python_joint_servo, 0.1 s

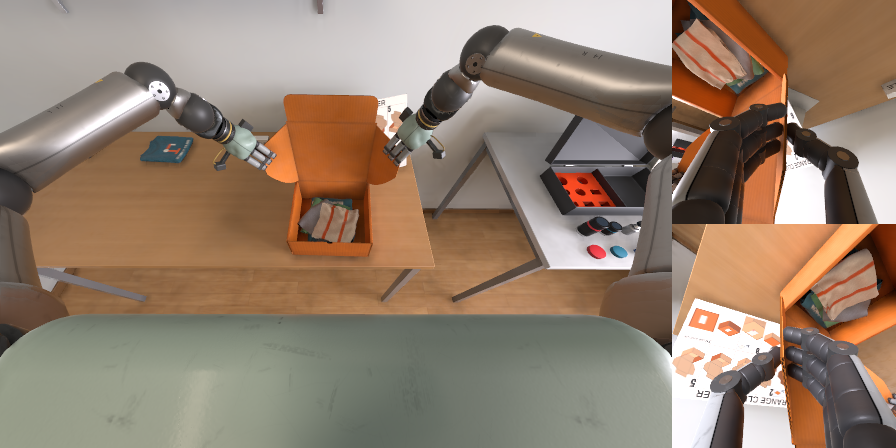R joints 96 42 -99 91 -66 3 6, 639 -179 1139, 24 24 -94, -71 71 0, 0, tips 0 -8 144, 23 8 145, 0 8 146, -23 8 146. L joints 77 52 -77 93 -63 -3 -11, 644 220 1118, 33 -37 -87, 74 67 0, 0, tips 0 8 143, 23 -7 145, 0 -8 146, -23 -9 146. Torso joints 912. Base. Head 0 60. Camera 123 1 1621, 49 0 -87, 0 -100 0
right.servo_j([1.681, 0.726, -1.720, 1.593, -1.144, 0.049, 0.104])
right.gripper.move(0.000)
right.move_thumb(0.000, -0.008, 0.144)
right.move_index(0.023, 0.008, 0.145)
right.move_middle(0.000, 0.008, 0.146)
right.move_ring(-0.023, 0.008, 0.146)
left.servo_j([1.341, 0.916, -1.344, 1.629, -1.104, -0.057, -0.183])
left.gripper.move(0.000)
left.move_thumb(0.000, 0.008, 0.143)
left.move_index(0.023, -0.007, 0.145)
left.move_middle(0.000, -0.008, 0.146)
left.move_ring(-0.023, -0.009, 0.146)
torso.move(0.912)
base.move(0.000, 0.000, 0.000)
head.move(0.001, 1.051)

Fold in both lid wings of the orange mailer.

right.servo_j([1.682, 0.714, -1.713, 1.650, -1.161, -0.018, 0.291])
right.move_thumb(0.000, 0.003, 0.139)
right.move_index(0.023, 0.003, 0.143)
right.move_middle(0.000, 0.004, 0.144)
right.move_ring(-0.023, 0.001, 0.143)
left.servo_j([1.326, 0.916, -1.331, 1.718, -1.109, -0.165, -0.001])
left.move_thumb(0.000, -0.002, 0.138)
left.move_index(0.023, -0.002, 0.143)
left.move_middle(0.000, -0.002, 0.143)
left.move_ring(-0.023, -0.003, 0.144)
torso.move(0.911)
